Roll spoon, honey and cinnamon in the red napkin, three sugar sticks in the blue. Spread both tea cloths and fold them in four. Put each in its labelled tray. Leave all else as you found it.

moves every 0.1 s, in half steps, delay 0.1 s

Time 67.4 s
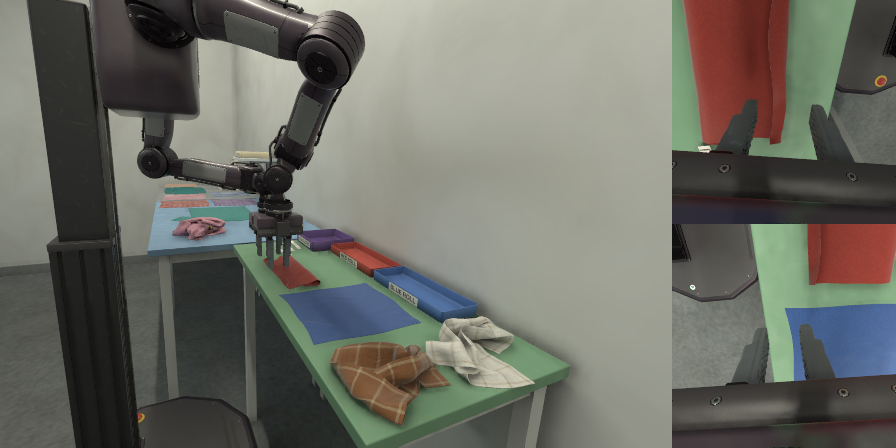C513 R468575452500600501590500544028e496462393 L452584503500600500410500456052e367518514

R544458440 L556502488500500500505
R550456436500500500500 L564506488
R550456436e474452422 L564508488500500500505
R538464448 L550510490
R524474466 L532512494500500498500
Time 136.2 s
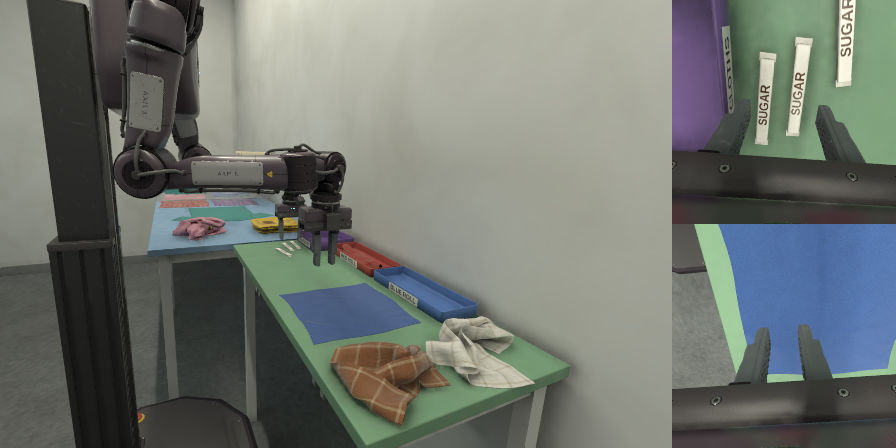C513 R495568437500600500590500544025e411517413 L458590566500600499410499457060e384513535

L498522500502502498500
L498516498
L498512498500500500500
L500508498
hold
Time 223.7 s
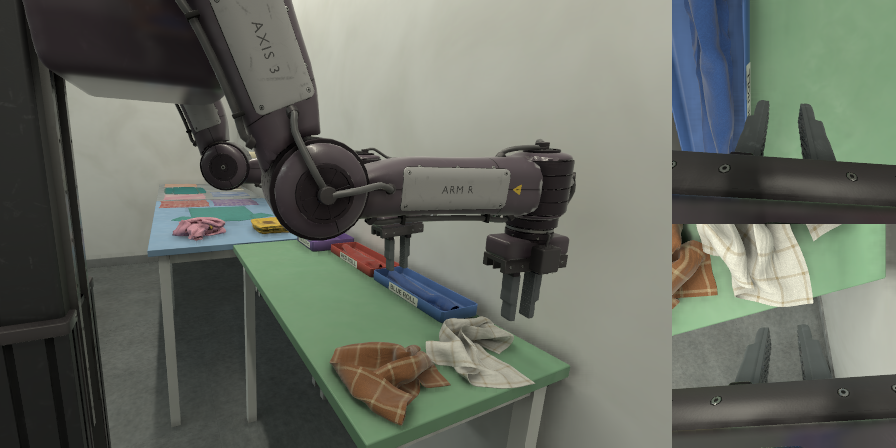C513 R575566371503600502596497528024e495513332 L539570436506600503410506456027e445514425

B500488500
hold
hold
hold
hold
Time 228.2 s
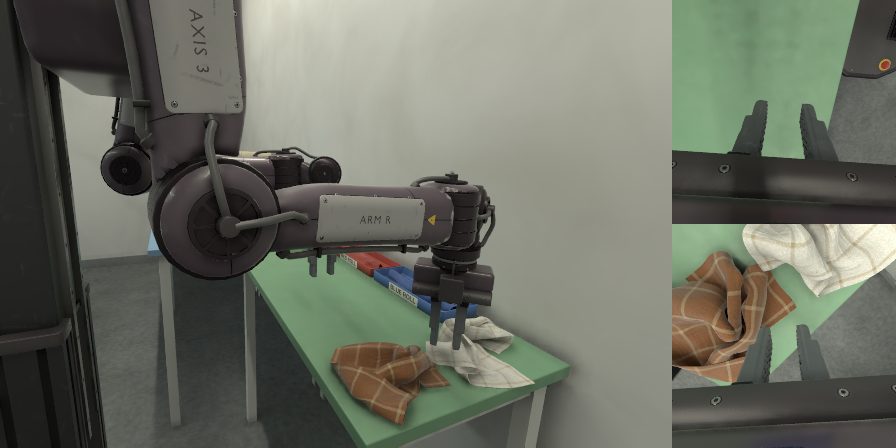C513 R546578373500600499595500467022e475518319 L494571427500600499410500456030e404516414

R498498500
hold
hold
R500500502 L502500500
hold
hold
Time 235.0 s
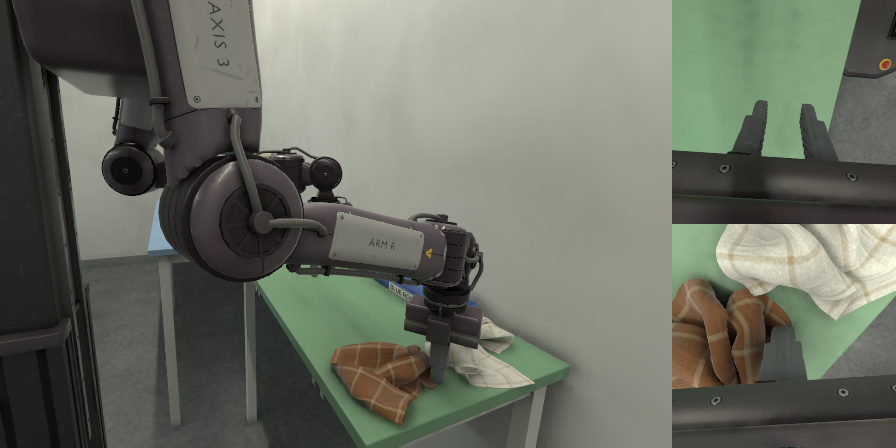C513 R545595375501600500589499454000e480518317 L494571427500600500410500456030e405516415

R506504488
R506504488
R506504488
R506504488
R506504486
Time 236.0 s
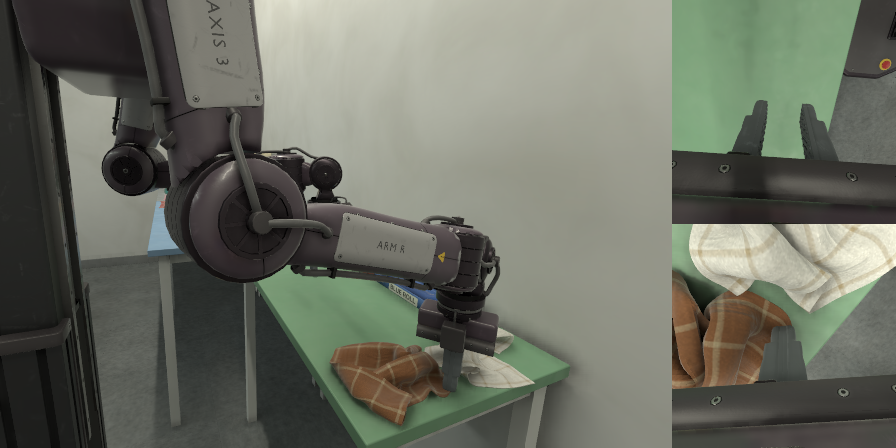C513 R549595370500600500589500454000e480518316 L495571427500600500410500456030e405516415

R500476498
R498474500500500500518
R500478500
R500482500500500500518
R502484500
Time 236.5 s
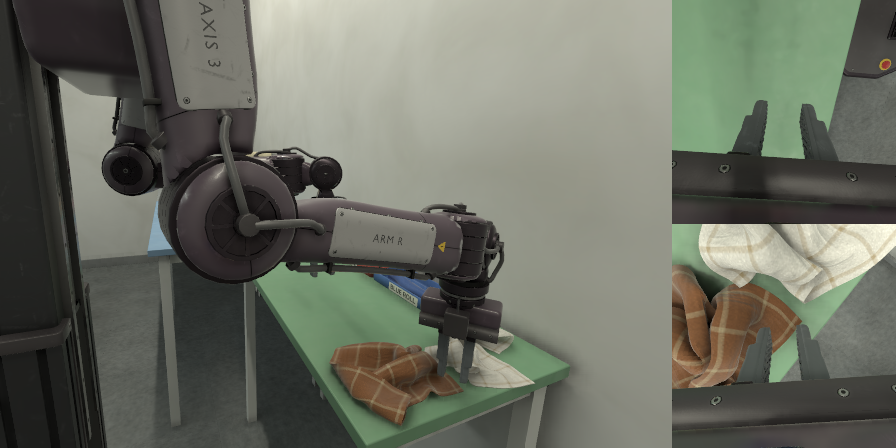C513 R549589370500600501589500454034e478518317 L494571427500600500410500456030e405516415

R502486500
R502490500
hold
hold
hold
R494512502
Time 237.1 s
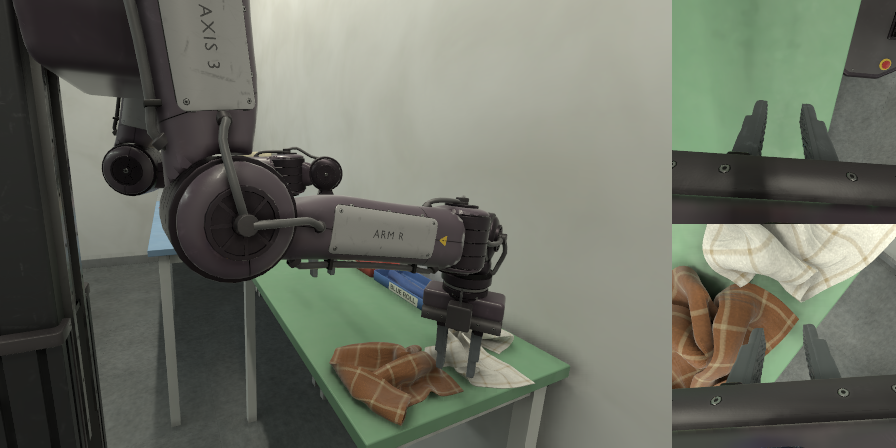C513 R550587370500600500589500454034e478518318 L495571427500600500410500456030e405516415

R492524504
R492524504
R494520504
R494518504
R494514502
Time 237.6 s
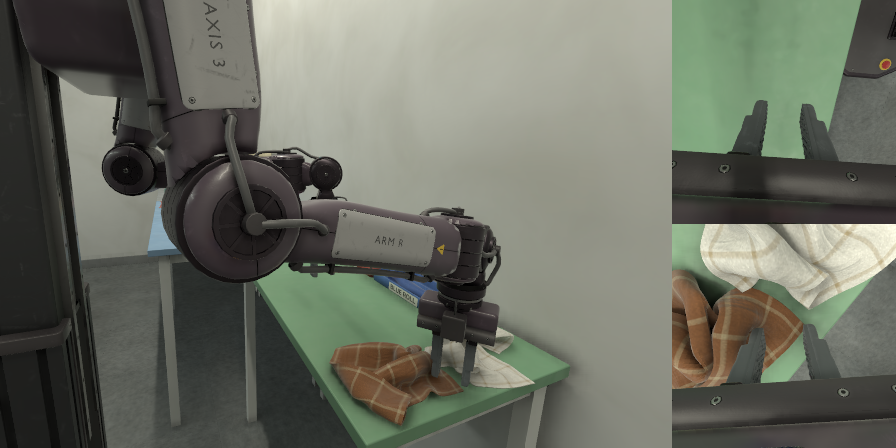C513 R549593371500600500589500454034e480518317 L495571427500600500410500456030e405516415

R494512502
R496510502
R496506500
R496504500
hold
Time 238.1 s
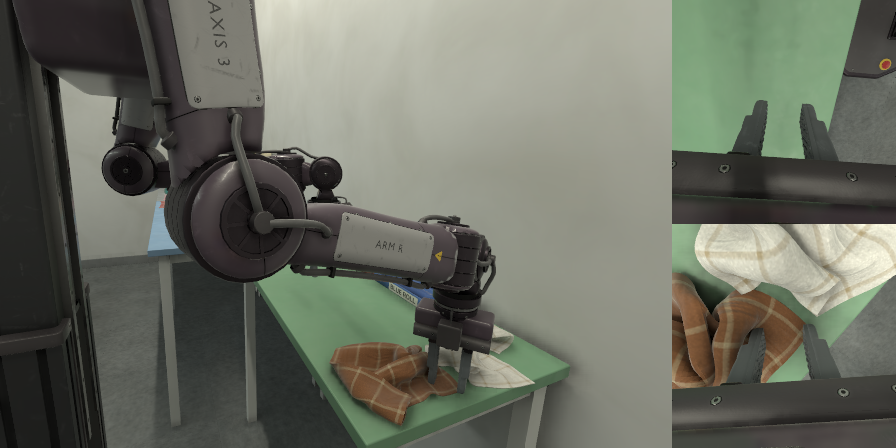C513 R548595372500600500589500454034e480517317 L494571427500600500410500456030e405516415

hold
hold
R498504498500500500496
hold
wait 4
R496504500500500500496
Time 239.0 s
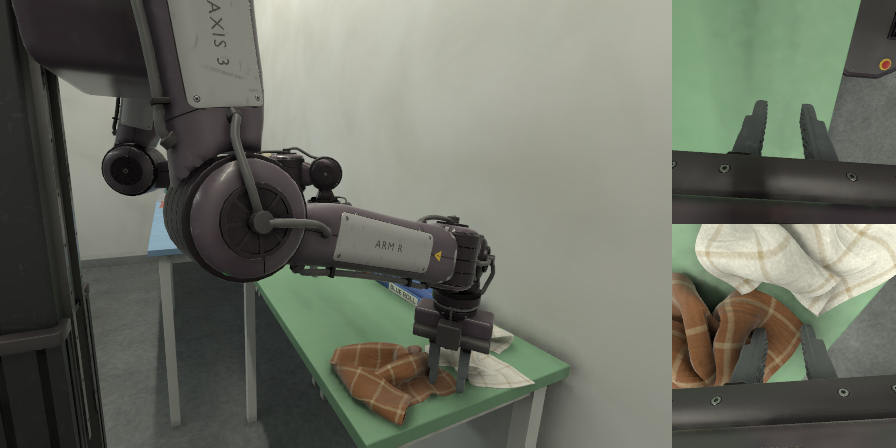C513 R548595372501600500589500454030e480517317 L494571427500600500410500456030e405516415

hold
R498504498
hold
R498504498500500500496
hold
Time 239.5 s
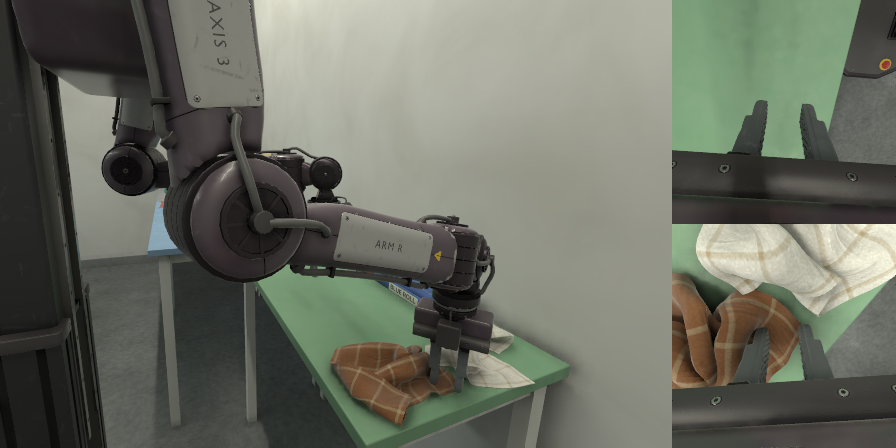C513 R548595372501600500589500454023e480517317 L494571427500600500410500456030e405516415

hold
hold
R498504498500500500496
hold
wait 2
R498504498500500500496
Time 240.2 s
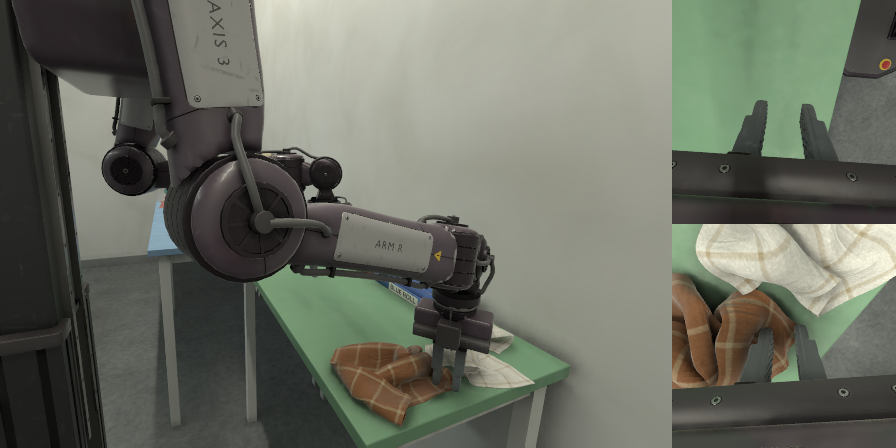C513 R548595372501600500589500454019e481517317 L494571427500600500410500456030e405516415

hold
hold
hold
R498504498500500500496
hold
hold
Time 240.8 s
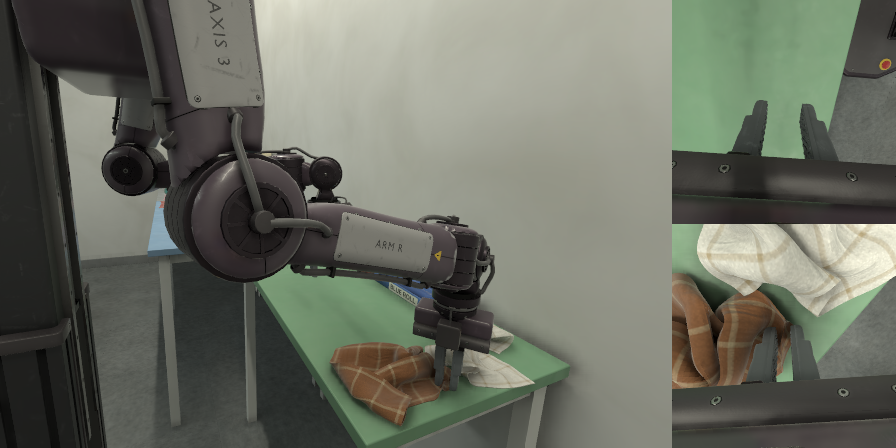C513 R548595372501600500589499454012e481517317 L494571427500600500410500456030e405516415

hold
R496504498500500500497
hold
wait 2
R498504498500500502497
hold
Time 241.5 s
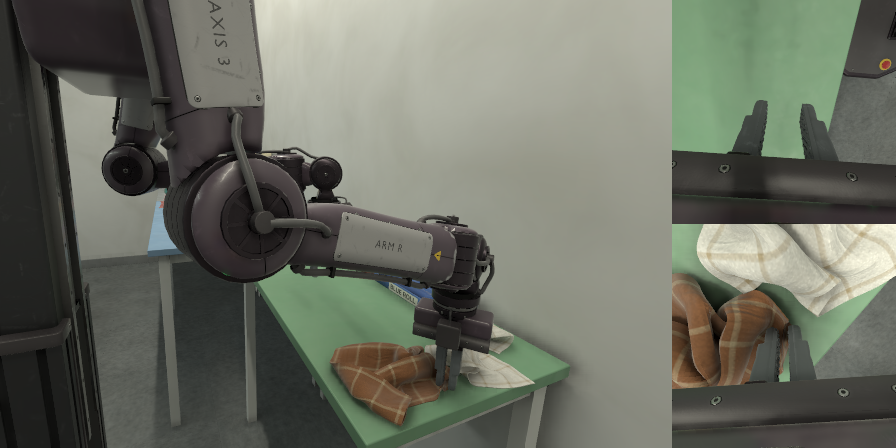C513 R548595372500600500589500454003e481517317 L494571427500600500410500456030e405516415

R498504498500500500504
hold
R496504498500500500495
hold
hold
hold
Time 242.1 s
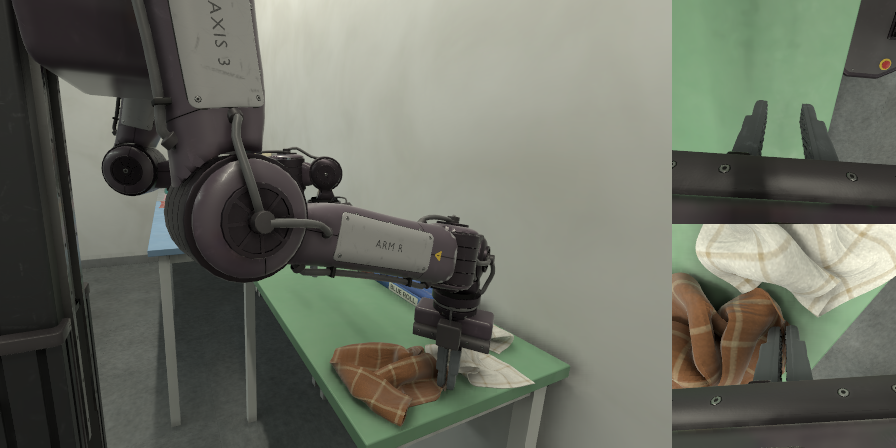C513 R548595372500600500589500454004e481517317 L495571427500600500410500456030e405516415

hold
hold
hold
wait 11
R496486498500496498500 L496500502
R496468498502490496500 L492498506
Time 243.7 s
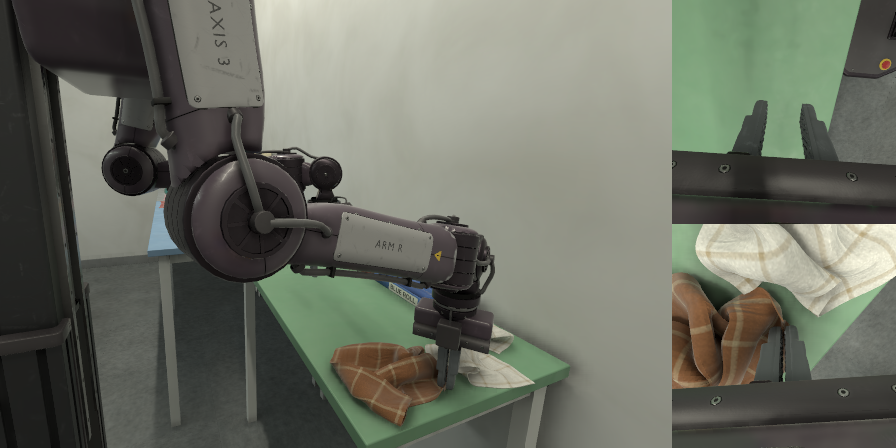C513 R547594372501600500590499456002e480518316 L494571427500600500410500456030e404516415

R496456498502488494500 L488498508
R494454500502488494500 L486498510
R492452500502488494500 L486498512
R492450500502486494500 L486500512
R490446502502482490500 L486500514
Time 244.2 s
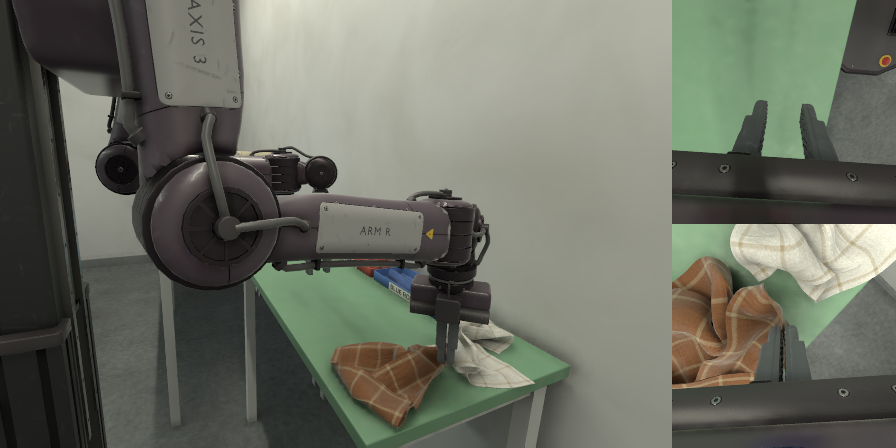C513 R546581372507600503594495467002e474518313 L491571430500600500410500456030e402516413

R488444502502476484500 L486498518
R484442500502472482500 L482498520
R482440500504472482500 L480500522
R480438500502472482500 L480500524
R480436504502472482500 L480498526
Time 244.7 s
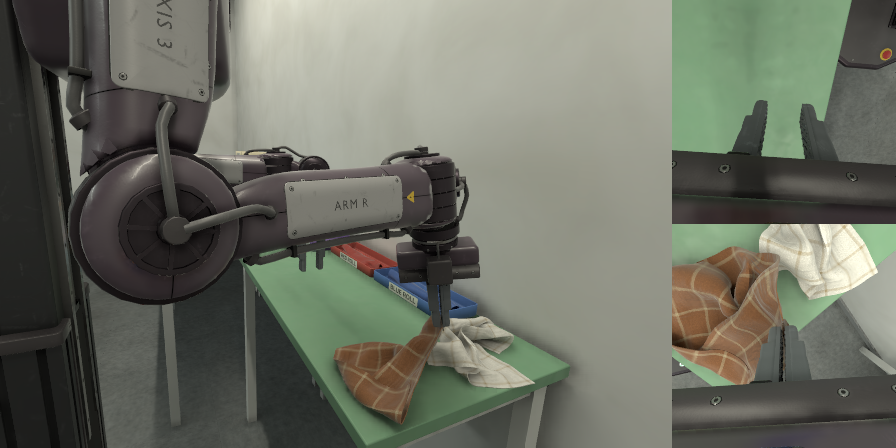C513 R542565372522597509597479491002e470517303 L487571436500600500410500456030e400515410

R486436506502472482500 L480500524
R490434506502472482500 L482500522
R492434506500476480500 L482500520
R496432506500480480500 L482498520
R498430506500480480500 L482498520
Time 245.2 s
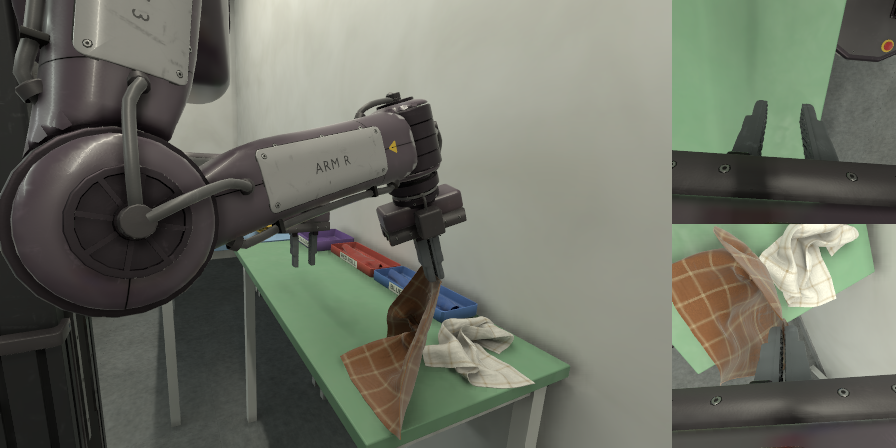C513 R540547374536592517591462514003e470515296 L482571442500600500410500456030e399514406

R498430508498480480500 L482500518
R498430508498480478500 L482500518
R498432508498480478500 L484498518
R498434510498480480500 L486498514
R496436510498482480500 L488500514
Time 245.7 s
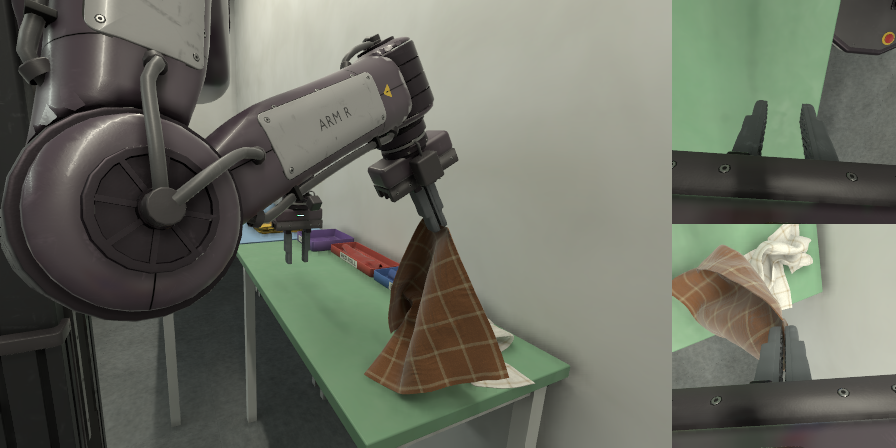C513 R539528377549584524578445531003e474514292 L478571447500600500410500456030e399513403

R496440512500488484500e508504516 L488500514
R498444514504496490500 L488500512
R496448518504500492500 L488500510
R496450520504500492500 L490498510
R498450520504500492500 L492498508
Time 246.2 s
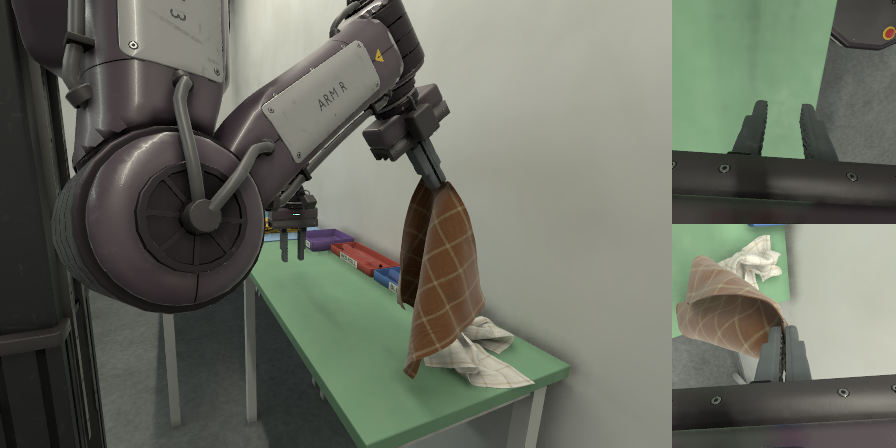C513 R539512381557577528570436534003e477516299 L475571451500600500410500456030e399513401

R498452522504500494500 L492500508
R498454524504500494500 L492500506
R498460524502500492500 L494498504
R498476514502500494500 L496498502
R500492502
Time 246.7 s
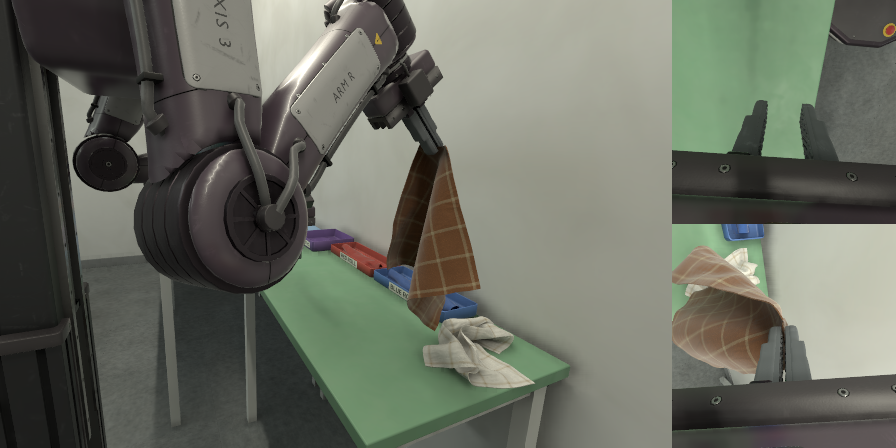C513 R539502387561573530566432532003e482517308 L474571453500600500410500456030e400513400

hold
hold
hold
hold
hold
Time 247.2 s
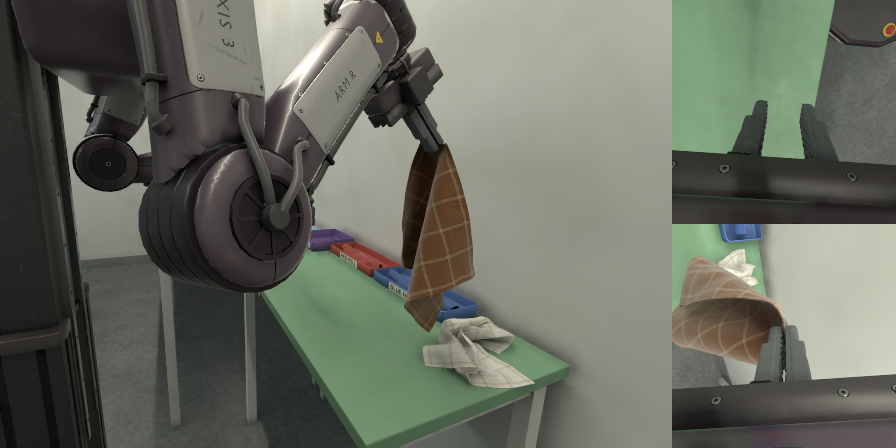C513 R539502387561573530566432532003e482517308 L474571452500600500410500456030e400513400

R500500498
hold
R498500498
hold
hold
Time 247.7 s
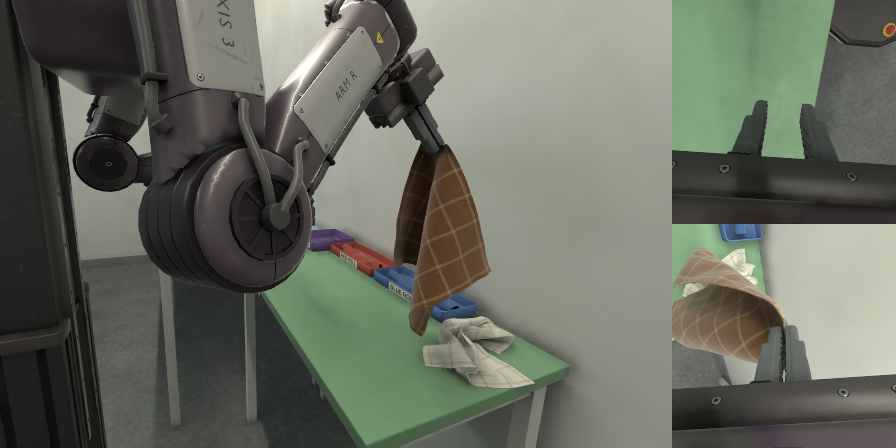C513 R539502387561573530566432532003e482517307 L474571452500600500410500456030e400513400

hold
hold
hold
B500503500
B500510500
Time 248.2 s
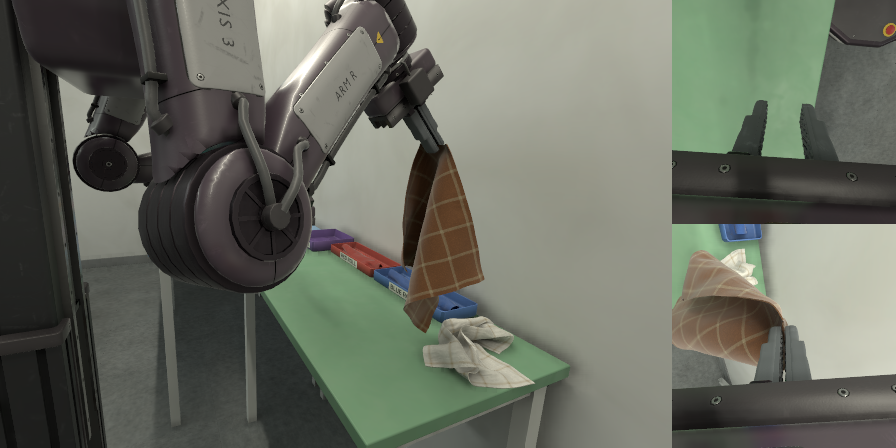C513 R539502387561573530566432532003e482517308 L473571453500600500410500456030e399513401

B500519499
B500529499
B500537499
B500545499
B500551499
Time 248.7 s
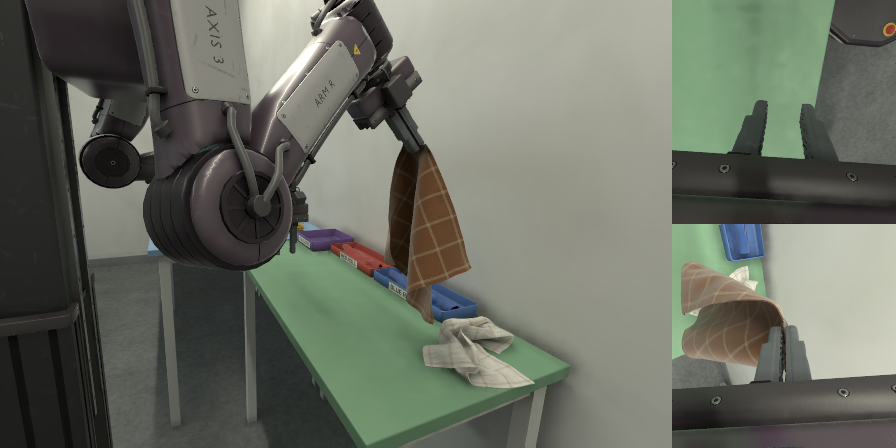C513 R531502402561573530566432531003e474517323 L466571468500600500410500456030e392513416

B500555498
B500558498
B500560498
B500561499
B500559499
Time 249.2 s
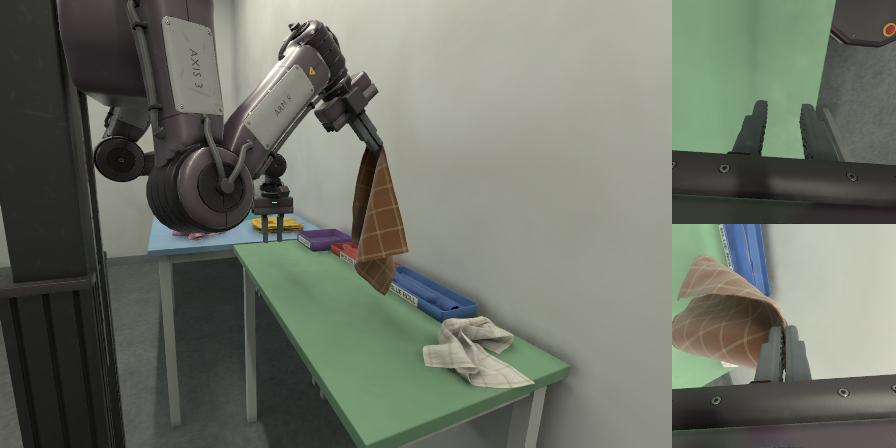C513 R517502430562573530566432531003e459517352 L452571497500600500410500457030e378513446

B500556498
B500552498
B500546499
B500539499
B500531499
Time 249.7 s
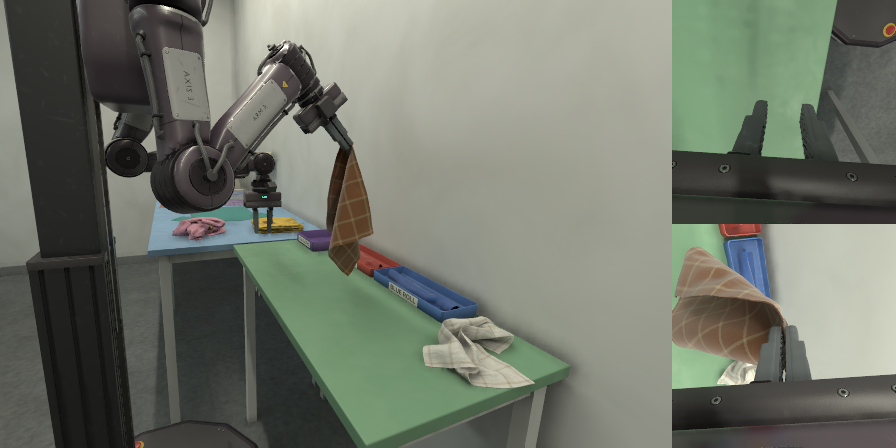C513 R505502455562573529566432531003e447517376 L441571522500600499410500457030e366513471

B500523499
B500513500
hold
hold
hold
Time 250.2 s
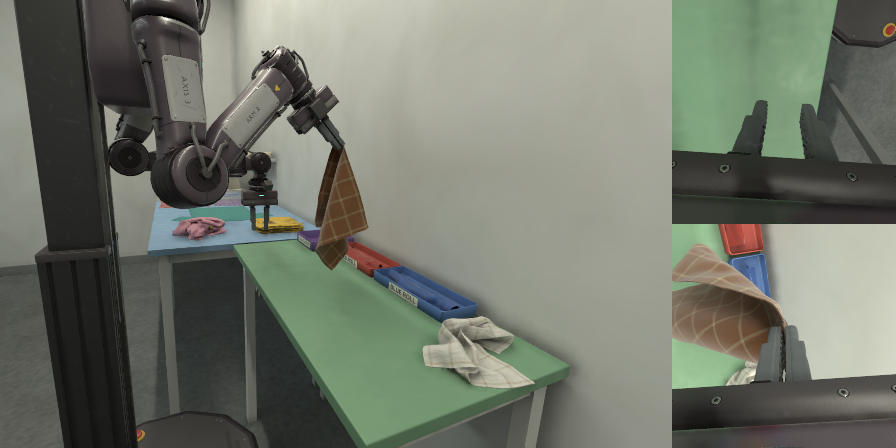C513 R503502460562573529566432530003e444517382 L438571527500600500410500457030e363513477

hold
hold
hold
hold
hold
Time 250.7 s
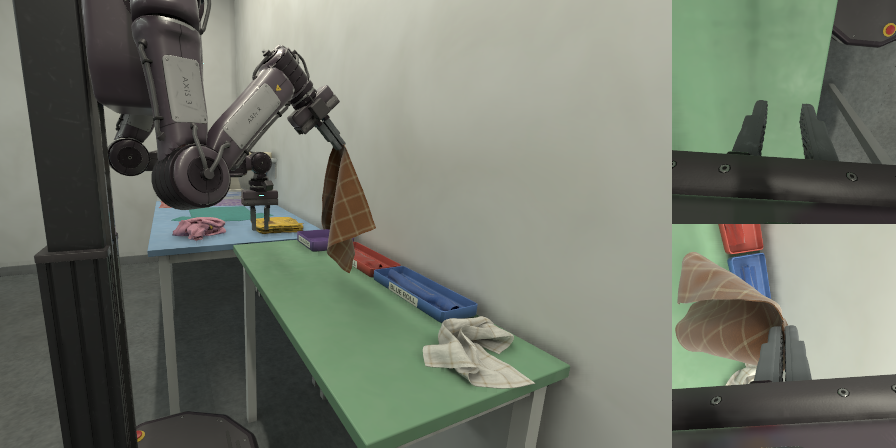C513 R503502461562573529566432531003e444517382 L438571527500600500410500457030e363513476

hold
hold
hold
hold
hold
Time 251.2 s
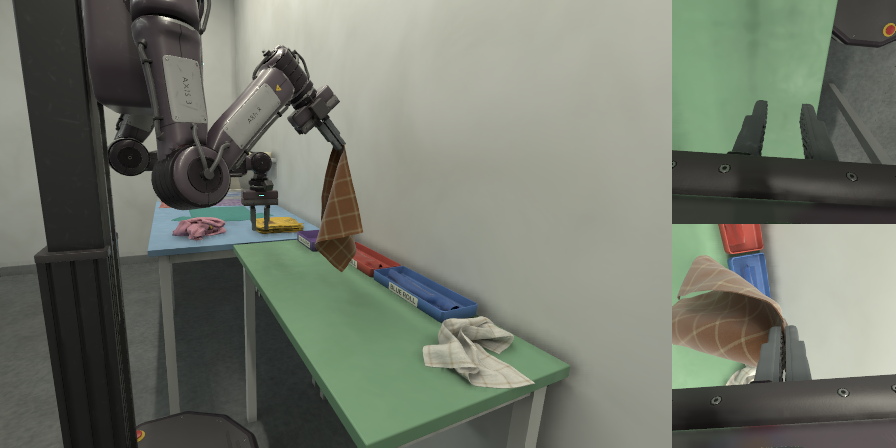C513 R503502460562573529566432530003e444517382 L438571527500600500410500457030e363513476

hold
hold
hold
hold
hold
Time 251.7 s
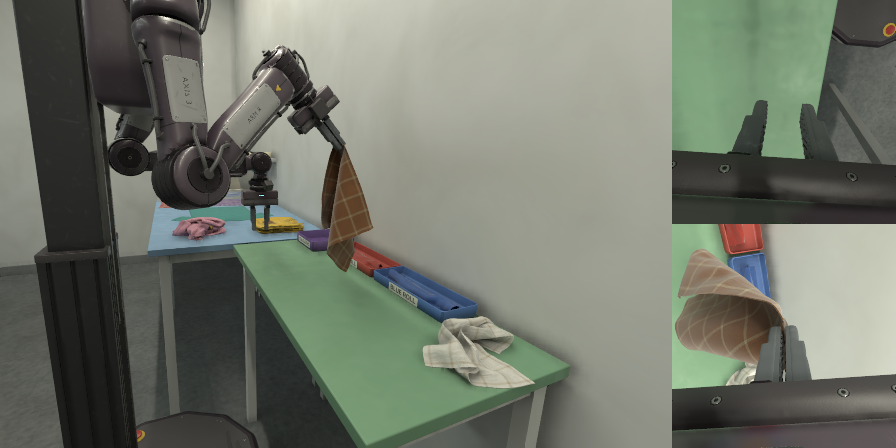C513 R503502460562573529566432530003e444517382 L438571527500600500410500457030e363513476

hold
hold
hold
hold
hold
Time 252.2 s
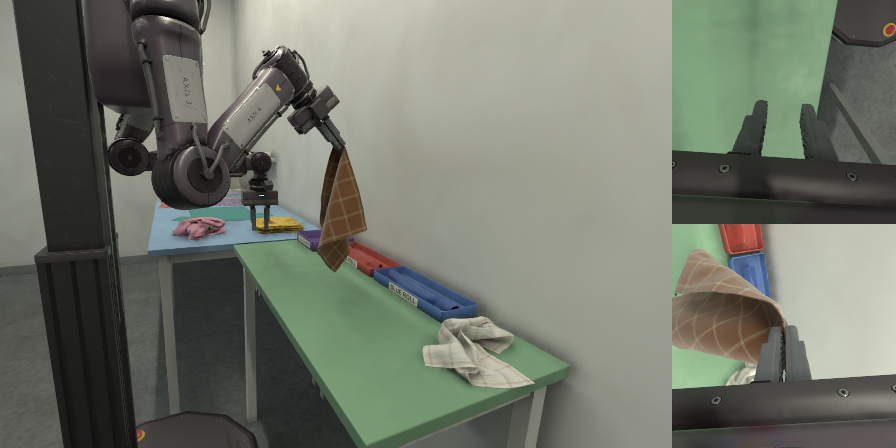C513 R503502460562573529566432531003e444517382 L438571527500600500410500457030e363513476

hold
hold
hold
hold
hold
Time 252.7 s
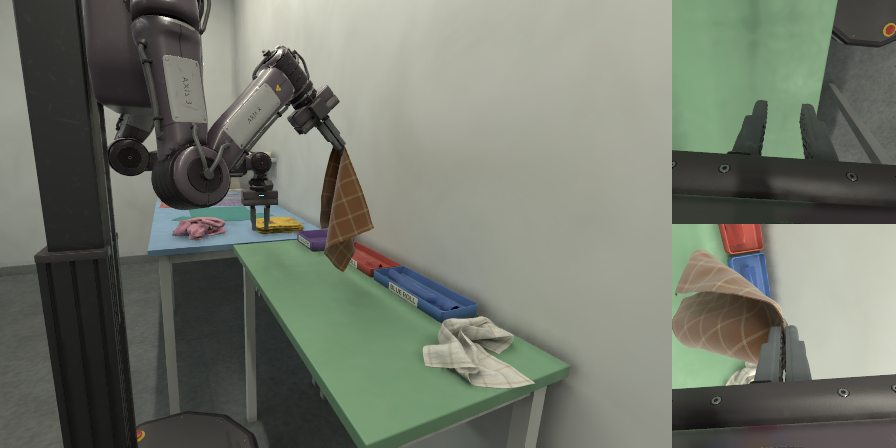C513 R503502460562573529566432531003e444517382 L438571527500600500410500457030e363513476

hold
hold
hold
hold
hold
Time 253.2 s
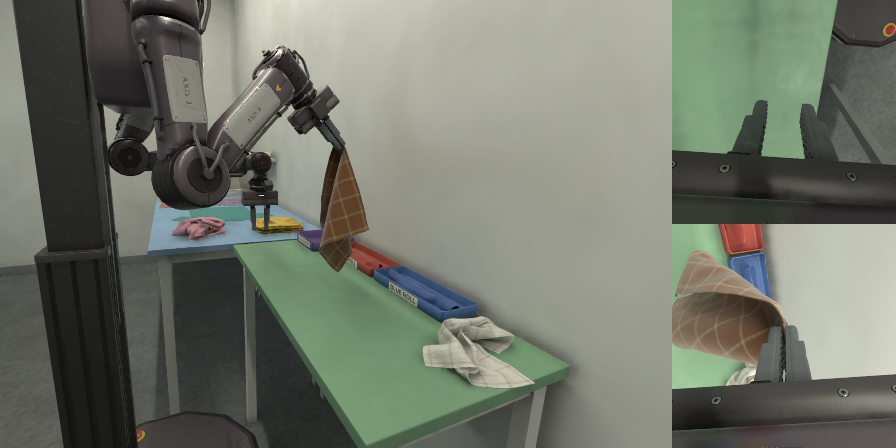C513 R503502460562573529566432531003e444517382 L438571527500600500410500457030e363513476

hold
hold
hold
hold
hold
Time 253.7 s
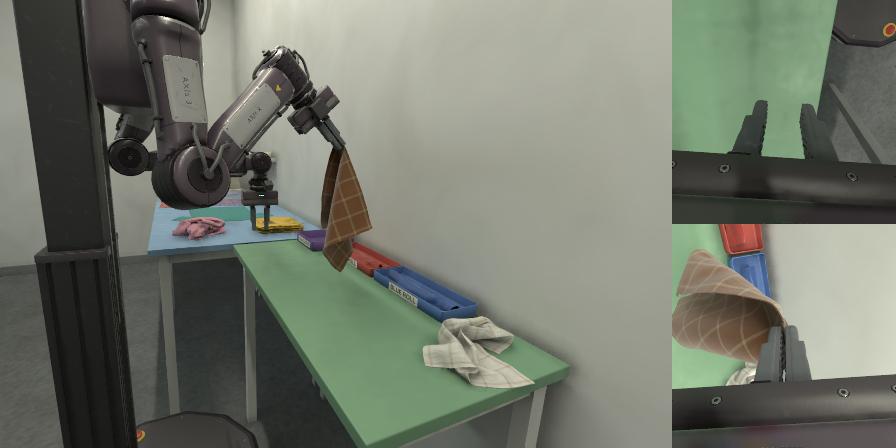C513 R503502460562573529566432530003e444517382 L438571527500600500410500457030e363513476

hold
hold
hold
hold
hold
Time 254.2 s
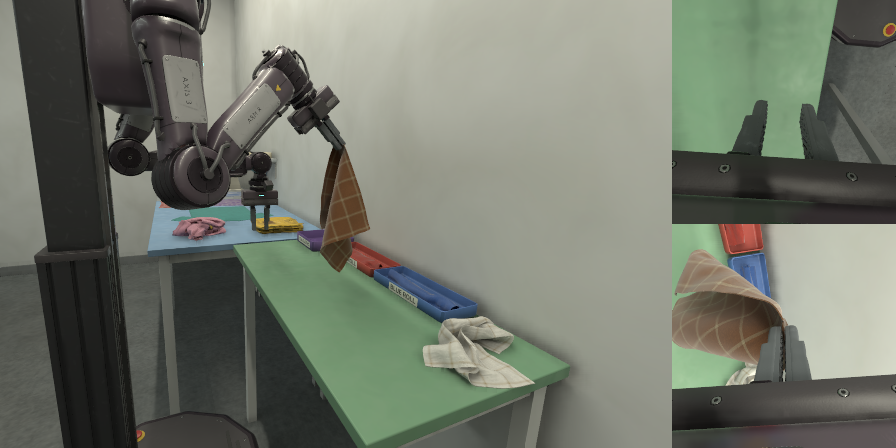C513 R503502460562573529566432531003e444517382 L438571527500600500410500457030e363513476

hold
hold
hold
hold
hold
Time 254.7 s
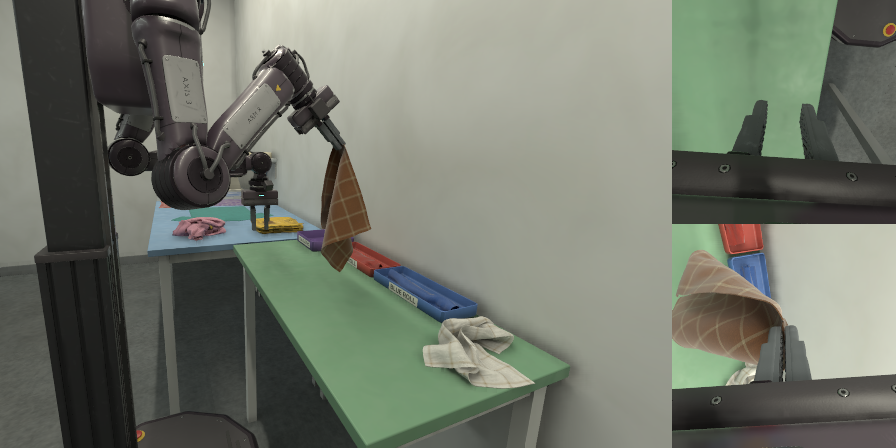C513 R503502460562573529566432531003e444517382 L438571527500600500410500457030e363513476

hold
hold
hold
hold
hold
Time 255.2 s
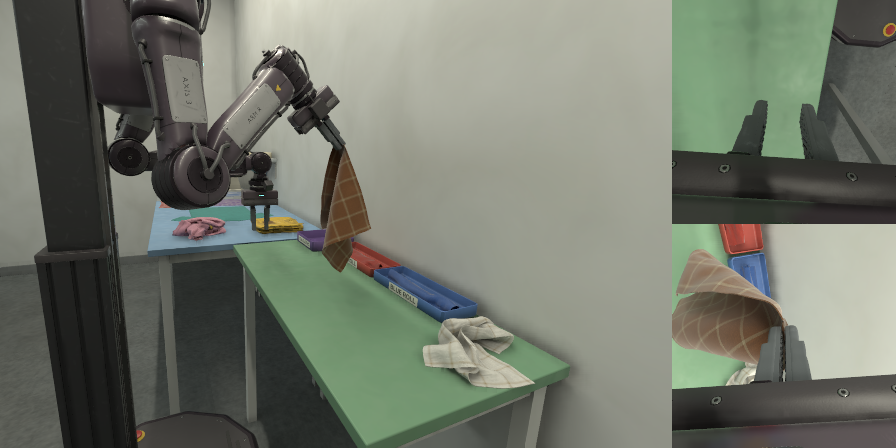C513 R503502460562573529566432531003e444517382 L438571527500600500410500457030e363513476

hold
hold
hold
hold
hold
hold
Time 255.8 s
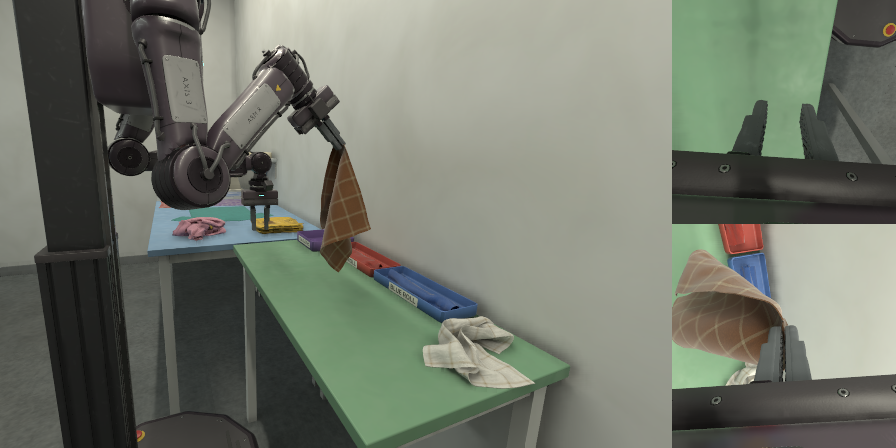C513 R503502460562573529566432531003e444517382 L438571527500600500410500457030e363513476

hold
hold
hold
hold
hold
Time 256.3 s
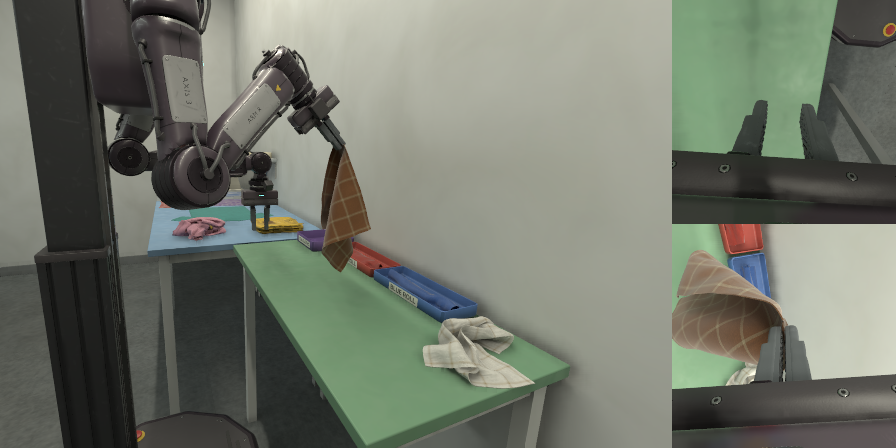C513 R503502460562573529566432531003e444517382 L438571527500600500410500457030e363513476

hold
hold
hold
hold
hold
hold
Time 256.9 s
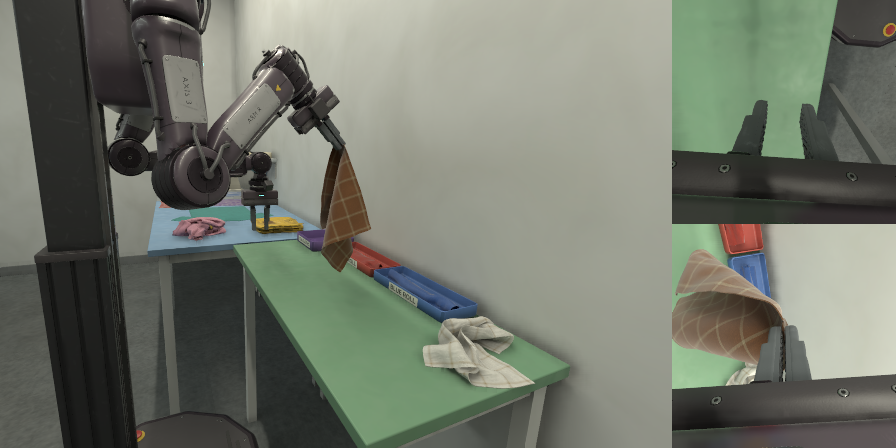C513 R503502460562573529566432531003e444517382 L438571527500600500410500457030e363513476

hold
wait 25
R494500502494494498500 L498498506
R490502506488486498500 L498498512
R488502508488484498500 L498500514
R488502510488484498500 L498500514
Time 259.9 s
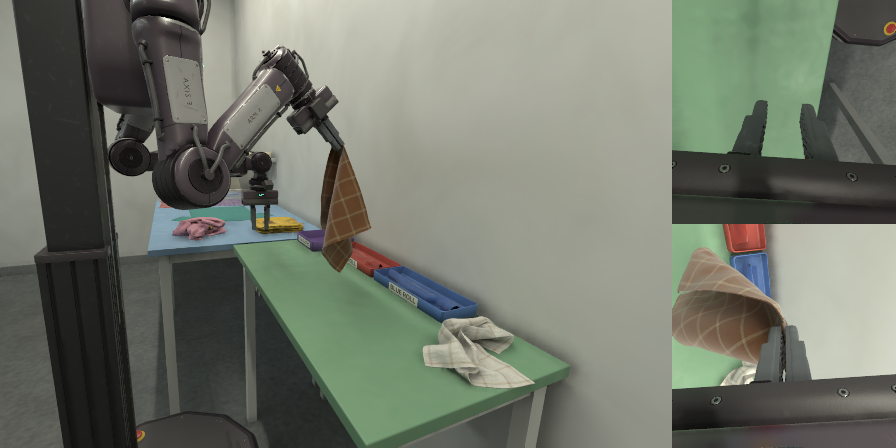C513 R501502461560574529563433539003e443517384 L438571529500600500410500457030e365513476

R488502510486484498500 L498498514
R486504510486484498500 L498498512
R486504510488484498500 L496498512
R486504510488484498500 L496498512
R486504510486484498500 L498500512
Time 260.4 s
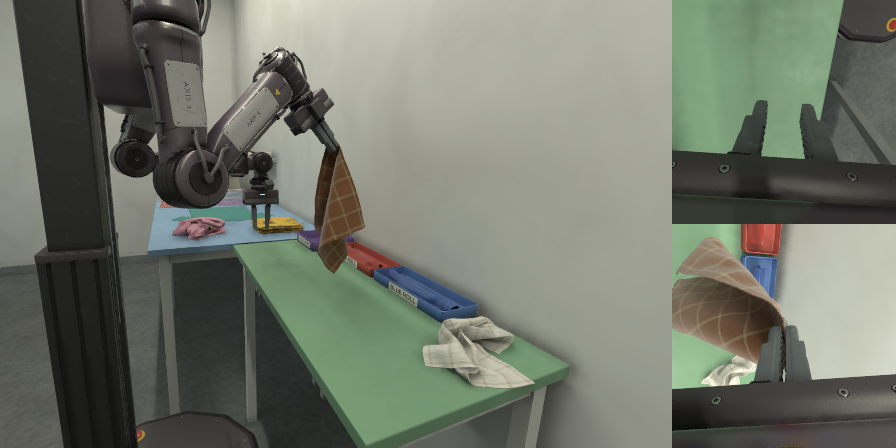C513 R498504465557577529555438556003e441518389 L438571533500600500410500457030e367514476

R488504512486486498500 L498500512
R486504514488486498500 L498498512
R486506512488484498500 L498498512
R486506512486484498500 L498498512
R484506512486484498500 L496498512
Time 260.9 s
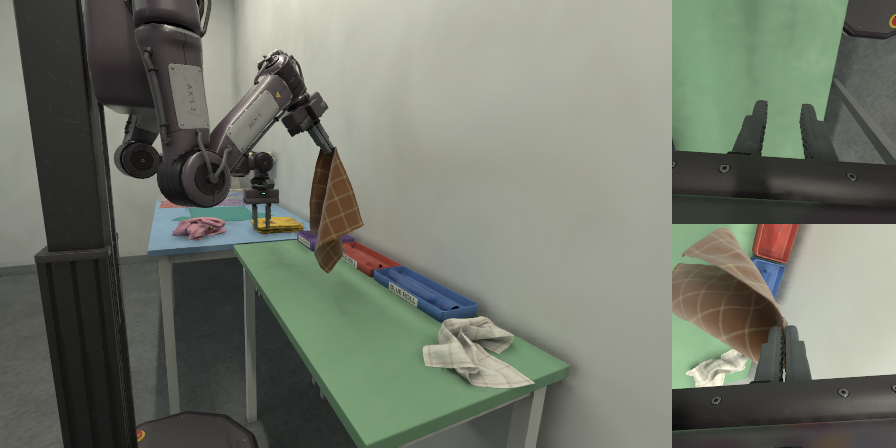C513 R495505468555579527544445571003e441518393 L437571537500600499410500457030e370515477

R484506512488484498500 L496500510
R486506514488484498500 L498500510
R484506514488484498500 L498498512
R484506514488484500500 L498498512
R484508516490484500500 L498498510
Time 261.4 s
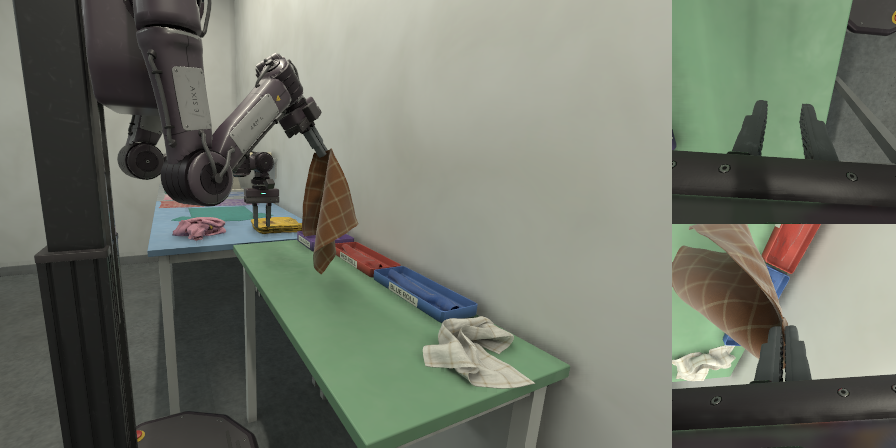C513 R491507473552581525532454583003e441517398 L437571540500600500410500457030e372515478

R484508518490484500500 L496498510
R482510518490484500500 L496498510
R482510518488484500500 L498498510
R482510518488484498500 L498498510
R482510520490484498500 L498500510
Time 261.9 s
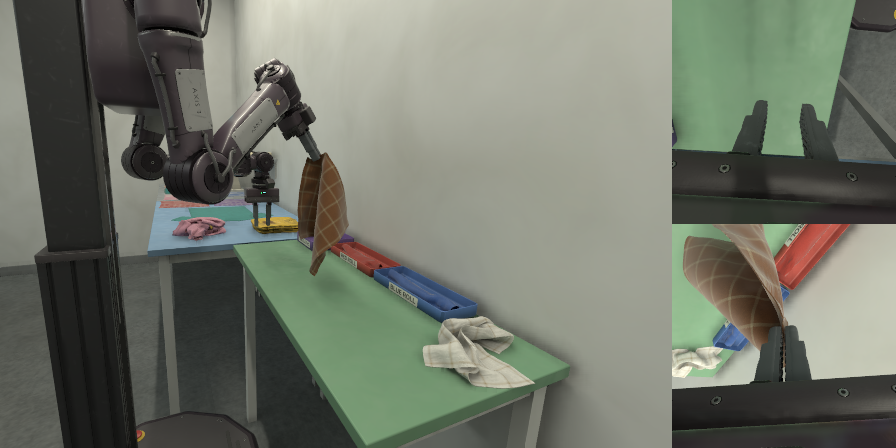C513 R487510478548584524518464591003e440517402 L437571543500600500410500457030e374516479

R482510520490484500500 L498500510
R482512520490484500500 L496498510
R480512522490484500500 L496498510
R482510520490486500500 L498498508
R488506510494490500500
